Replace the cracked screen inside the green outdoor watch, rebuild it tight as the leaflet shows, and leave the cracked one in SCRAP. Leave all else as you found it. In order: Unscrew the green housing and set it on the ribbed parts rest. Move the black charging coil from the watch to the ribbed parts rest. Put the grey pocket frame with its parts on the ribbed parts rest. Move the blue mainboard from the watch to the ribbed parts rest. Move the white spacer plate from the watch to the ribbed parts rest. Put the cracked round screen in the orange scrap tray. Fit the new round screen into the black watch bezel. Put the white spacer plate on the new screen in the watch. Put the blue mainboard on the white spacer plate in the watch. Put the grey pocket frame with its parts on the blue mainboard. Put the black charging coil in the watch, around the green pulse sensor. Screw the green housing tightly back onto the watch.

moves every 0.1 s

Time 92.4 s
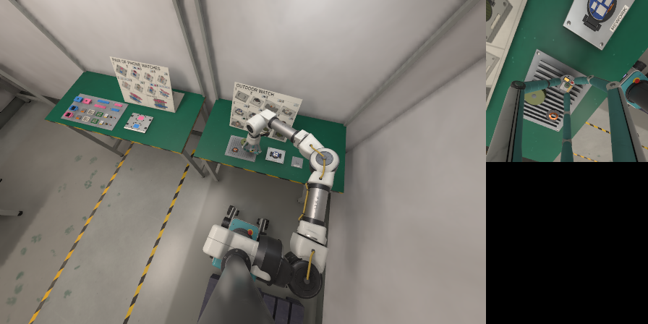C570 R513743361500600500472500404032t500479699i521512699m480511699e574648301

R527482495
R542485493
R553490491500499500500
R560494490
R561497490
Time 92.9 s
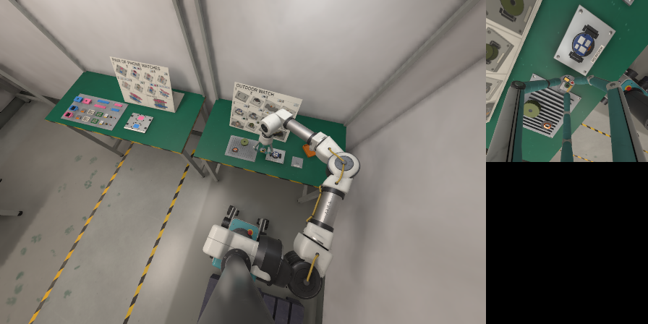C570 R532738358499600501473501404032t500479699i521512699m480511699e588643294

R558500490499499499500
R552502491499498499500
R540504493
R528506494
R515508497
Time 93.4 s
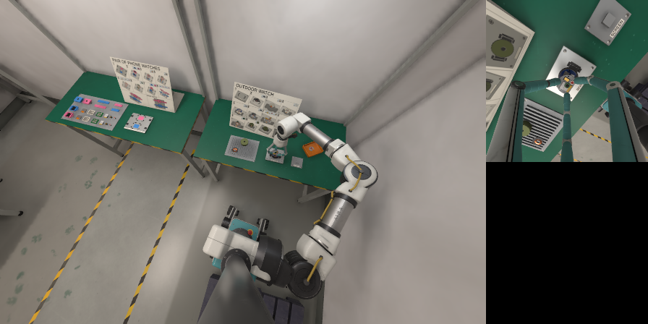C570 R550740356500600500475500403032t500479699i521512699m480511699e600644286

R506509498
hold
R499503499
hold
hold
hold
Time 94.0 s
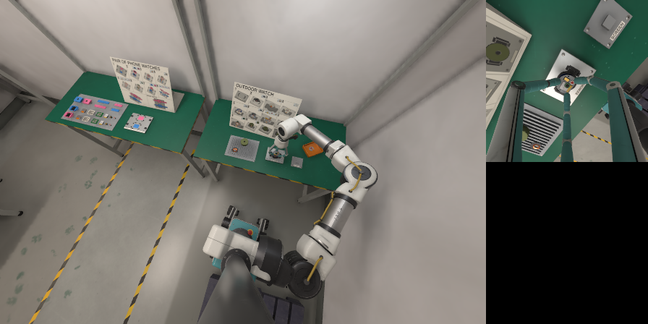C570 R551742355500600500475500403032t500479699i521512699m480511699e601645285

R498500500500499500500
R498501500
hold
R499501500
R499501500
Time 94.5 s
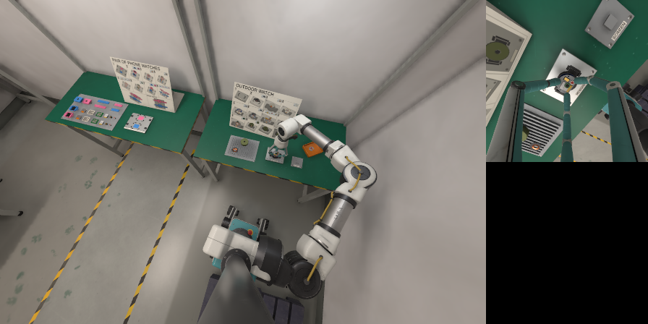C570 R551743356500600500476500403032t500479699i521512699m480511699e601646286

R499502499
R499504499
R499505499m510494497
R499504499t500504499i493496498m507496498
Rt500497500i500500499m500500499
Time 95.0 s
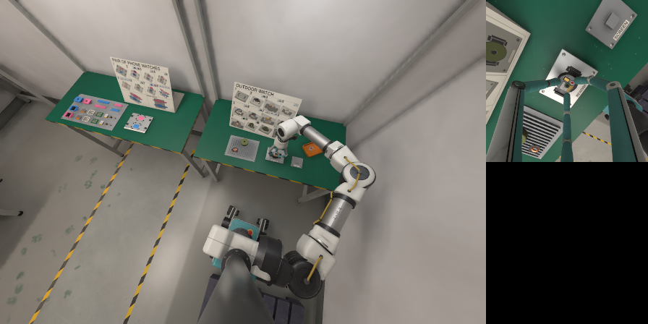C570 R551745355500600500476500403032t500479699i521512699m480511699e601647286

Rt500493501i504502500m495503500
Rt500492501i505503500m494504500
hold
Rt500498500m498501500
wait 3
R499496500
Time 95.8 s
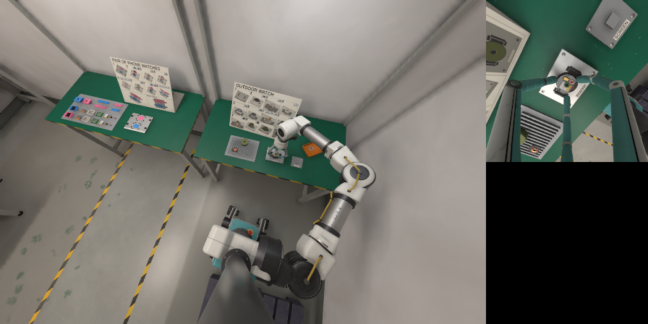C570 R551745355500600500476500403046t500471700i525514699m475515699e601647286

R499492499
R497491494e503494497
R496493488e505493495
R495497482
R495498481
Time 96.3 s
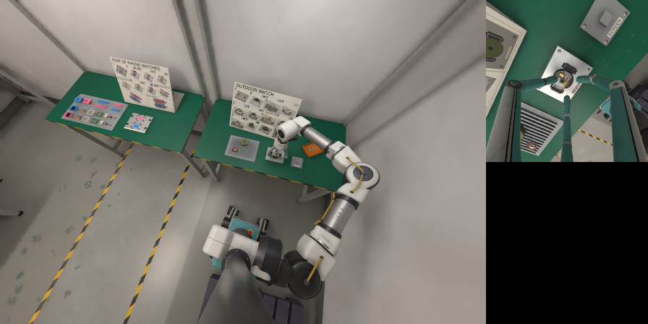C570 R550743352500600500476500403046t500471700i525514699m475515699e602644284

R496501485
R497503491
R498503496500500500500
hold
R499500498
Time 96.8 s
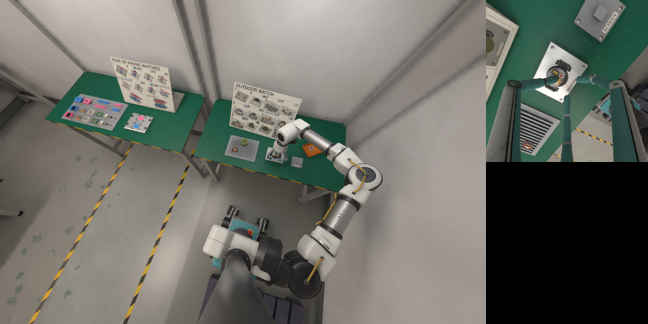C570 R550744349500600500476500403046t500471699i525515699m475515699e604644283

Rt500501500
R498500498
R499499499
R499497501
R500494504
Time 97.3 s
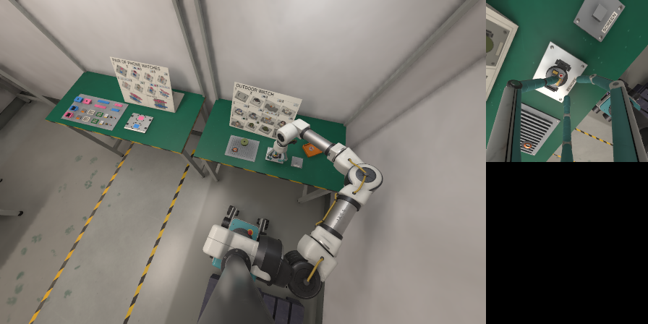C570 R550744349500600500476500403045t500471699i525515699m475515699e604644283

R501493510
R502494513
R502496511
hold
hold
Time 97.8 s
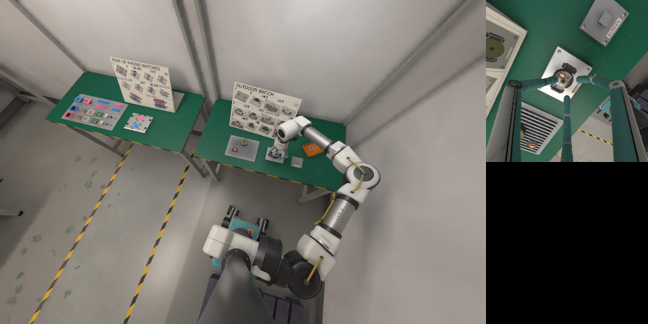C570 R551742353500600500476500403045t500472699i525515699m475515699e602644284

R499499500
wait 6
R495495500
R489492501t500502500i498499500m502499500
R475490504t500503499i496498499m504498499
R462491506t500508498i491495498m509495498
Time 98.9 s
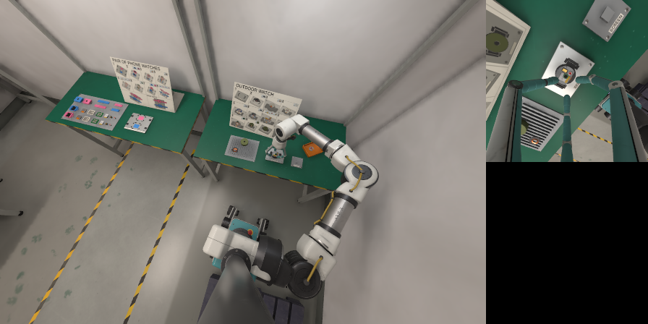C570 R546740354500600500476500403040t500474699i523513699m477513699e600643286

R448494508500501500500t500501500i499500500m501500500
R440496510t500504499i495497499m505497499
R434498510t500496502i504502502m496502502
R433498511t500497501e450502527
R432499511
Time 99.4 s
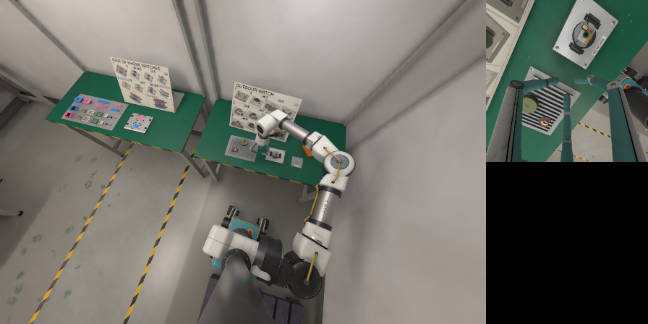C570 R522739358500600500475500403039t500474700i522513700m478513700e584644296

R432499511
R432499511
R433499510501501500500
R436501510
R440504509
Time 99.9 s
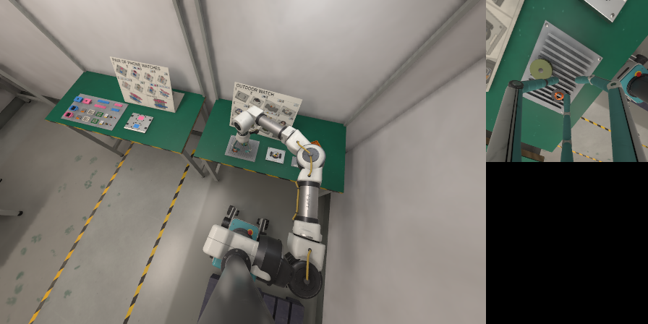C570 R495740363500600500474500403040t500473700i523513700m477513700e562646304

R452510507
R466514505
R481515502
R492514500
hold
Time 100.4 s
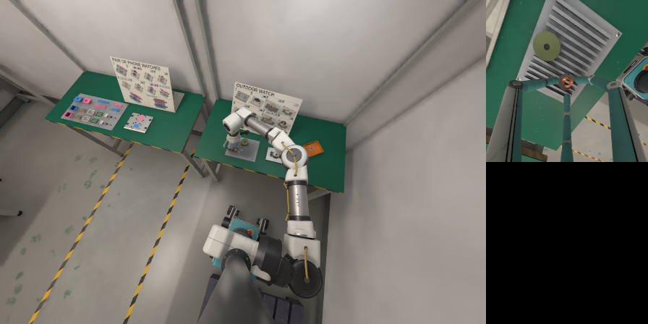C570 R484745365500600500474500403040t500473700i523513700m477513700e549651306

R499504499
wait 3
R500499499
hold
R500499499500501500500
R501499499
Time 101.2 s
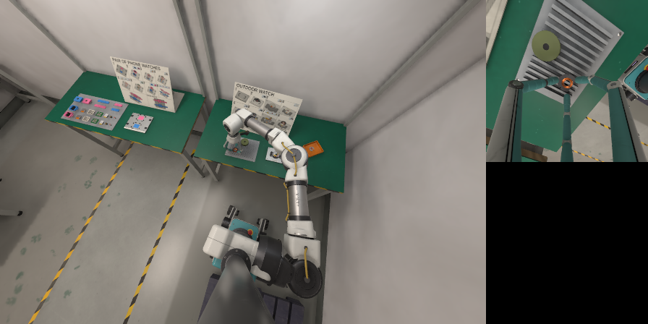C570 R484746365500600500474500404040t500473700i523513700m477513700e549652306

hold
hold
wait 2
R499503499
R500506500
R500509500500499500500
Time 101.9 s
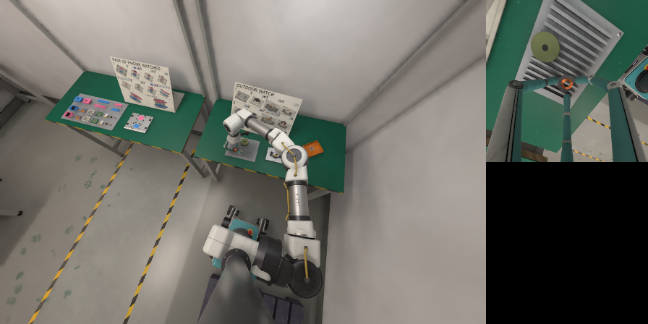C570 R485747365500600500473500404040t500473700i523513700m477513700e549653306

R500508500
hold
hold
hold
Rt500503500i498499500m503498500
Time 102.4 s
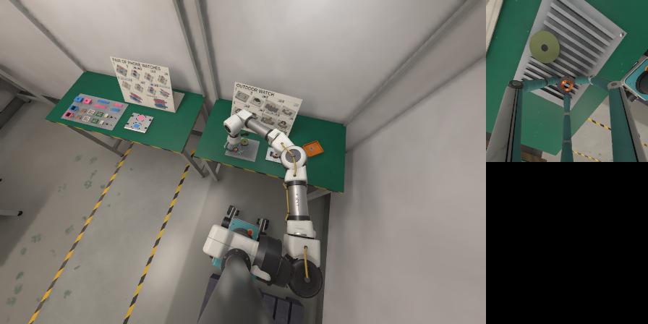C570 R485749365500600500474500403040t500473699i523513699m477513700e549654307

Rt500505500i496498500m505497500
hold
Rt500505500i496498500
Rt500503499i497498499m505497498
Rt500506498i491495498m511494497
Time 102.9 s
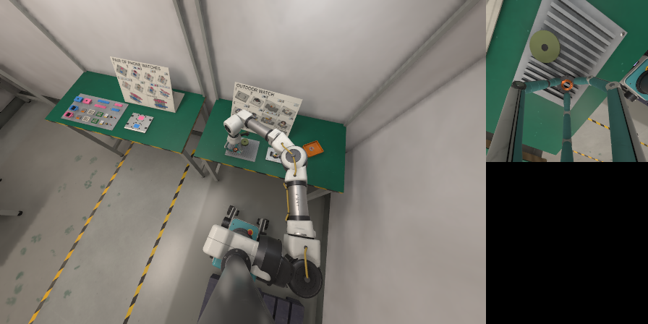C570 R485749365500600500474500403031t500479699i519511699m481511699e549654307

Rt500506498
hold
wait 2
R500500499
R500499499
R500498500
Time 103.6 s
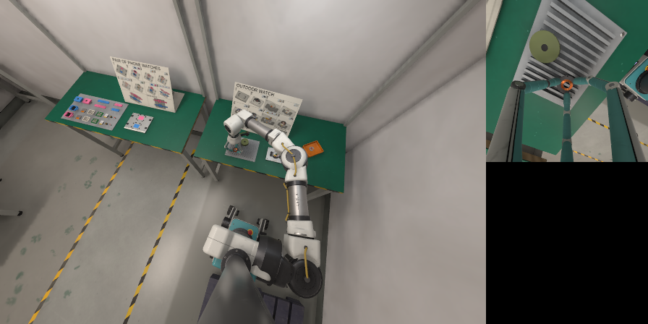C570 R485748365500600500474500403031t500479699i519511699m481511700e549654306

R499496499
R499493499
R499491499
R499490499
hold
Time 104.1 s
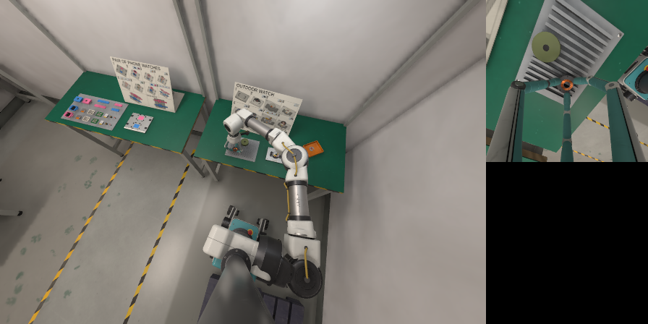C570 R485746365500600500474500403031t500479699i519511700m481511700e549652306

hold
R500498498
hold
hold
R499499499
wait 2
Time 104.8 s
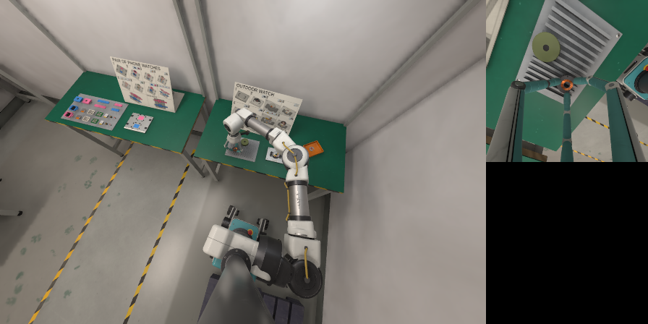C570 R485745365500600500474500403031t500479699i519511700m481511700e550652306

hold
R498500500
hold
hold
R499499499
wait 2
R502493499
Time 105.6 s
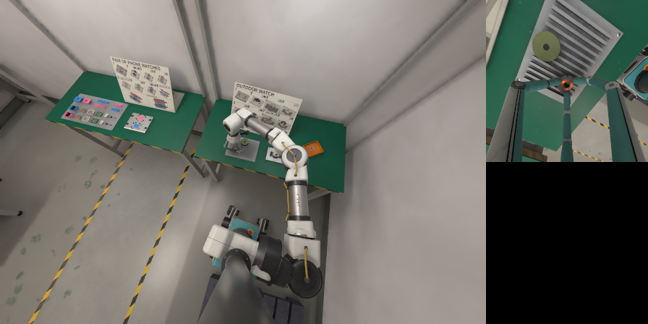C570 R484746365500600500474500403031t500479699i519511700m481511700e549652306

R506487498500501500500
R518482496
R532481494
R548485493500501500500
R559490491
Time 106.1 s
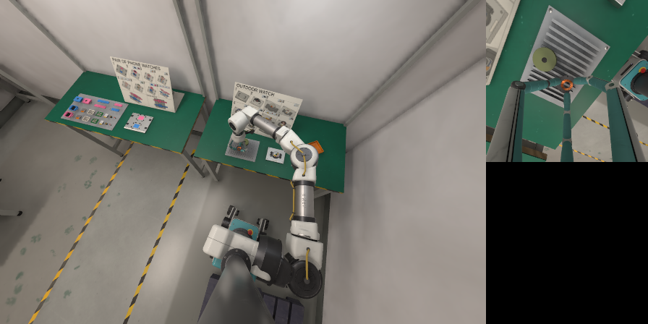C570 R494740363500600501473500404031t500479699i519511700m481511700e559647305

R565495490
R567497490499501500500
R567499489e552494481
R567499490
R567499490500501499500
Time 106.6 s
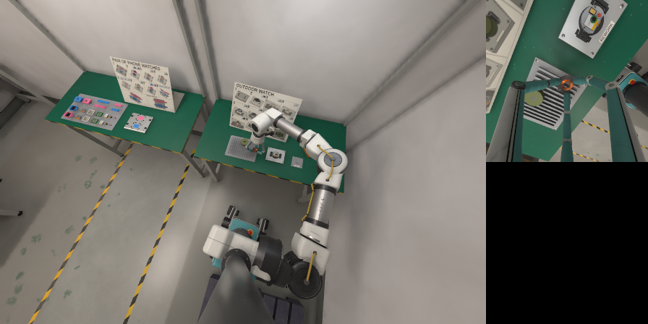C570 R521739359499600500472500404031t500479699i519511700m481511700e582643297

R567499490
R564500490
R559501491499501500500
R547503492
R534506494499501499500
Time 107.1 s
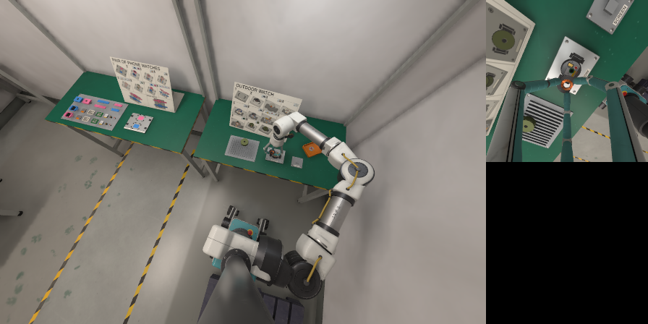C570 R546739356499600500471500404031t500479699i519511700m481511700e599643287

R519509496
R508510498
hold
R499503500
hold
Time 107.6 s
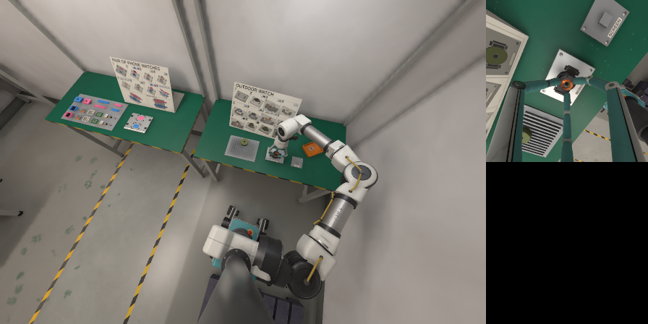C570 R551743355500600500470500404031t500479699i519511700m481511700e601645285

R499499500501500500500
R499499499
hold
hold
R499499500
R499500500
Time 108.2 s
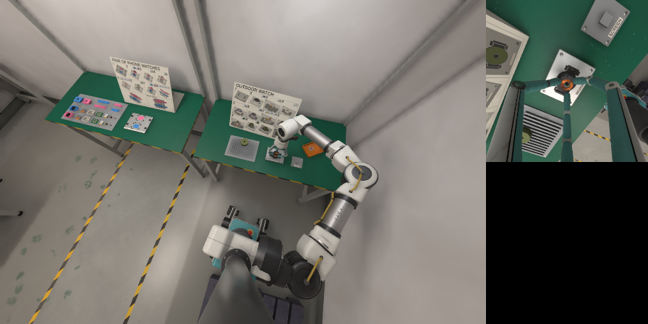C570 R551743355500600500470500404031t500479699i519511700m481511700e601645285

R499501500
R499502499
hold
hold
hold
R499500500
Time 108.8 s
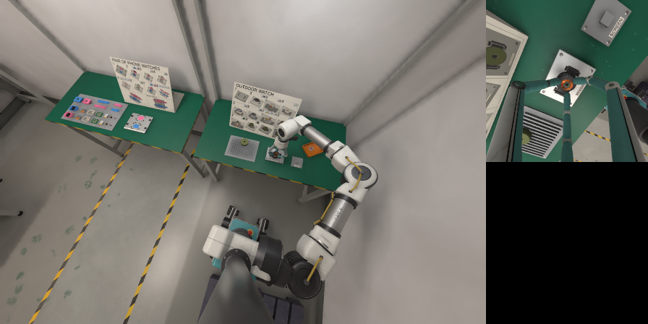C570 R551744355500600500470500404031t500479699i519511700m481511700e601645285

R499501500
hold
hold
Rt500503499i495497498m506496498
Rt500497500i501501499m499500499
Rt500493501i505503500m494503500
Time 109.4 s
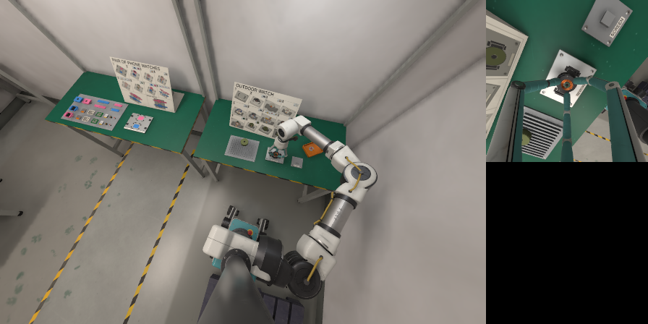C570 R551744355500600500470500404031t500478699i519511699m481511699e601646285

Rt500492501i506504500
Rt500495501
hold
hold
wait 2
R498494500500494500500
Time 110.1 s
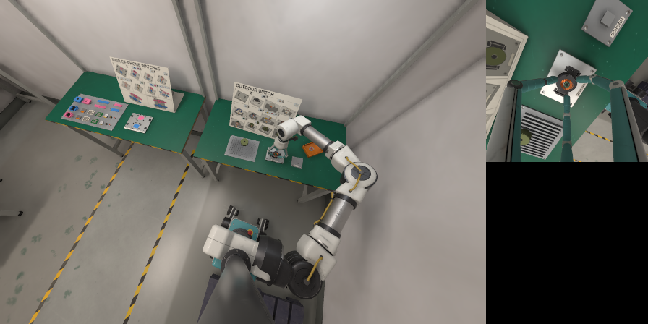C570 R551744355500600500471500404045t500471700i525514699m475514700e601646285

R495488501500487500500t500498499i502501500m497502500
R485484505500474500500t500492499i507504500m493504500
R473484511500464500500t500491500i508505500m492505500
R459488518500456500500
R448492523500454500500e458505528
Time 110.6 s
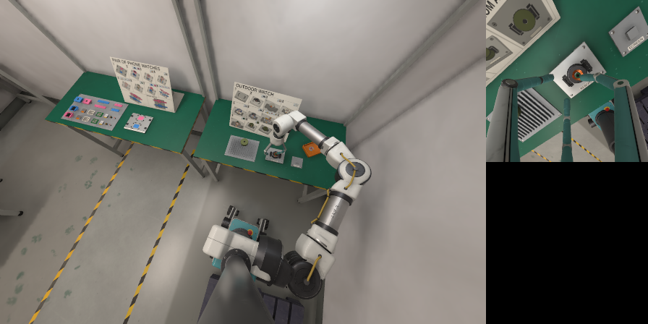C570 R542739359500600500513500401063t500462700i533519699m467519700e596645289

R442496526500453500500e450506530
R439498527500453500500e446509529
R438499527501452500500
R438500527501452500500
R439499526501452500500
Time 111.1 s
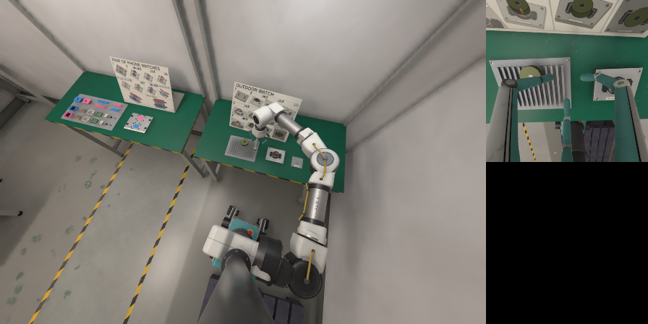C570 R518739371500600499573500432064t500462700i533519699m467519700e574648300

R441500525501452500500
R449503521501452500500
R460506517501454500500
R475509511501461500500
R486509506501471500500
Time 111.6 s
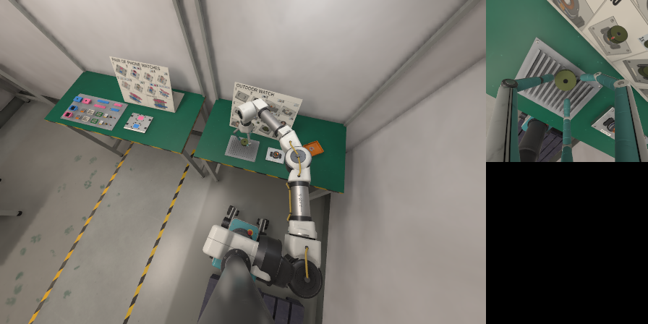C570 R501741378500600500599500488064t500462700i533519699m467519700e553654305

R495507502501483500500
hold
R499500499500497500500
hold
hold
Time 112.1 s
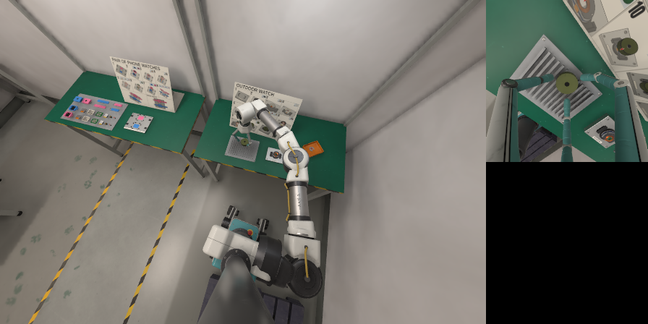C570 R500742379500600500600500499064t500462700i533519699m467519700e551656306

hold
R500504498
R500508498
R500511498
R500510499
R499507499
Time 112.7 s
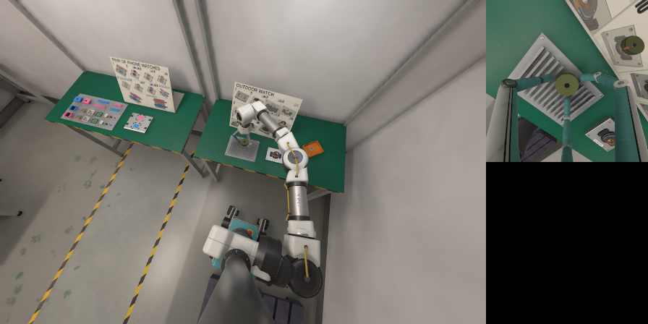C570 R501745379500600500600500499064t500462700i533519699m467519700e551657306

hold
hold
Rt500503500i498499500m502499500
Rt500505500i496498500m504497500
Rt500505500m504497500
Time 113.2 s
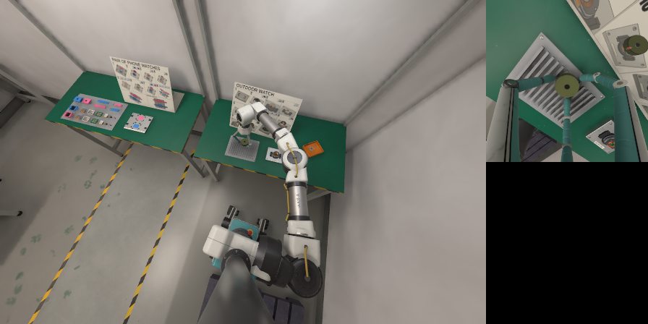C570 R501747379500600500600500499058t500465700i531518699m470517700e550658306

Rt500506500i496498500m504497500
Rt500506500i496498500m505498500
Rt500506500i496498500m505498500
Rt500506500i496497500m505498500
Rt500505498i494496498m506496498
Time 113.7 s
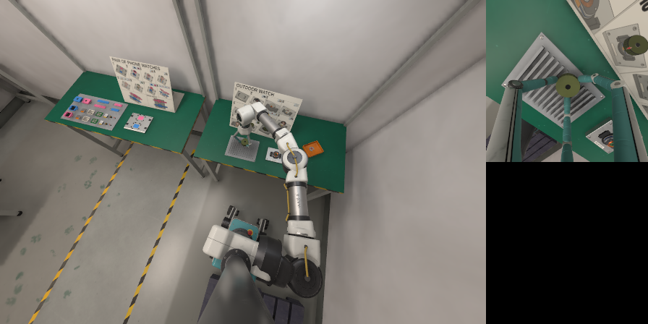C570 R501747379500600500600500499048t500472700i528517700m474516700e550658306

Rt500513496i483490495m517489495
Rt500521493i473484491m527483490
Rt500522493i472483490m528483489
hold
Rm527484490
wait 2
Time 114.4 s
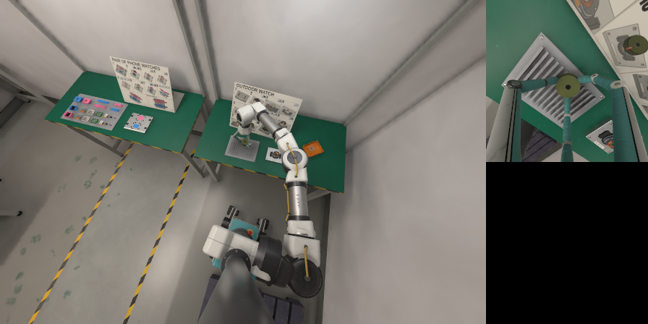C570 R501747379500600500600500499045t500473698i527516699m475515699e550658306

R499494499
R499490499
R499485499
R499485499
R499488499
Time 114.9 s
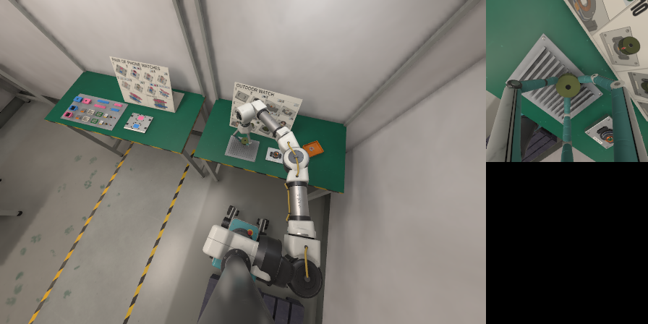C570 R501743379500600500600500499045t500473698i527516699m475515699e551656306

hold
hold
hold
hold
R503495498500487500500
R508491495500474500500
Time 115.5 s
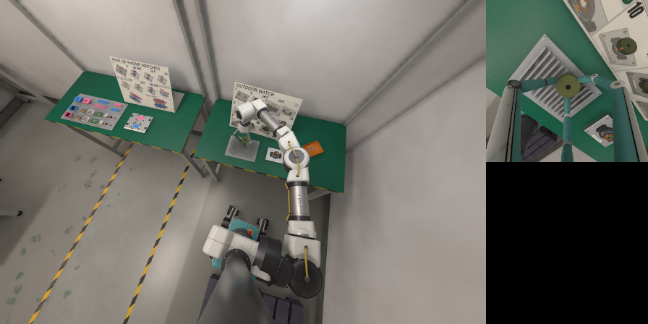C570 R501741378500600500600500502045t500473698i527516699m475515699e551655306

R520489490500463500500
R532490484500459500500
R545493478500457500500
R553495474500457500500
R557497472500457500500
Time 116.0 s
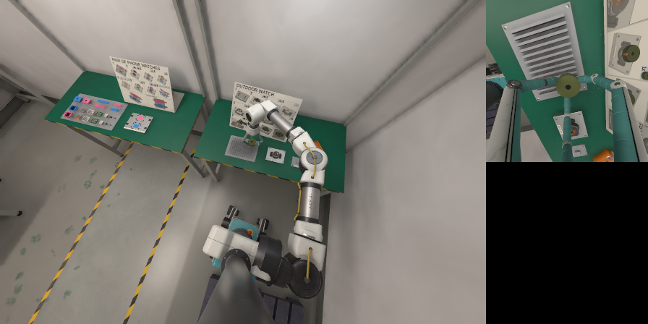C570 R514738372500600500583500555045t500473698i527516699m475515699e569651302

R559498471499457500500
R559499471499457500500e557495474
R559499471499457500500
R557499472499458500500
R553500474499458500500
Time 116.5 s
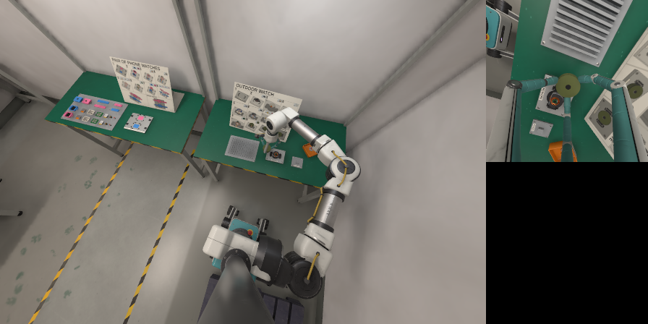C570 R539738361500600500536500593045t500473698i527516699m475515699e593649291

R543502479499457500500
R532503484500459499500t500520495i471483490m527483490
R519506490500468499500
R509507495500479499500
hold
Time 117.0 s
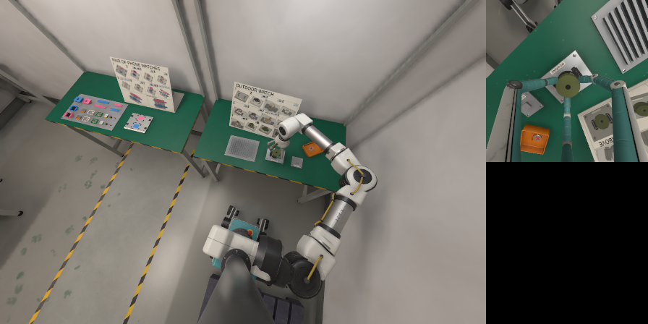C570 R552740355500600500485500599045t500473699i526516699m475515699e603650284

R499502499
hold
hold
R498503500
R498507500
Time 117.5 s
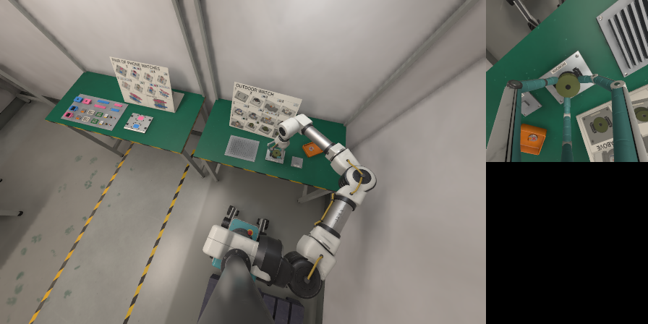C570 R552741355500600500482500598045t500473699i526516699m475515699e603651284

R498510500
R498510500
R499508500
R499506500
hold
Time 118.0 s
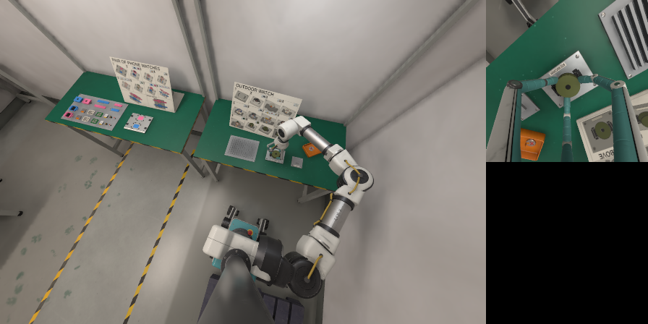C570 R552745355500600500482500598045t500473699i526516699m475515699e603653284

hold
Ri472482490m528485490
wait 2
R498500499500507500500t500529491i463477484m538479484
R498500499500517500500t500531490i460475482m540478482
R498500499500536500500m540477482e499498500
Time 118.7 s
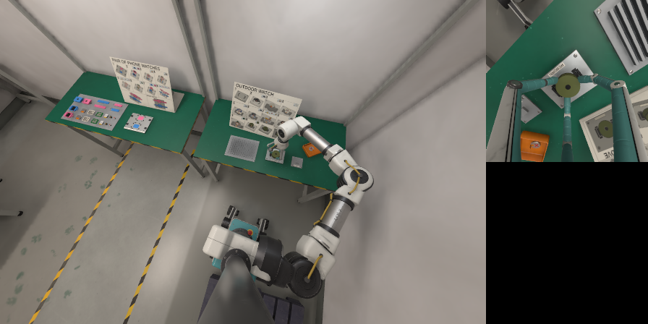C570 R552746355500600500493500600045t500473699i526516699m476515699e603653284

R497500499500552500500i459475482
R497500499500563500500
R497500499500568500500
R497500499500569500500
R497500500500570500500e499498501
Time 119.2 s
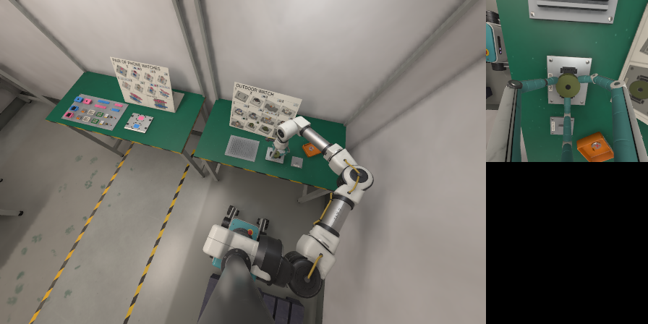C570 R551746355500600500574500568045t500473699i527516699m476515699e602653285

R497500500500570500500
R497500500500570500500
R497500500500570500500
R498500501500570500500
R498500501500570500500e499497500
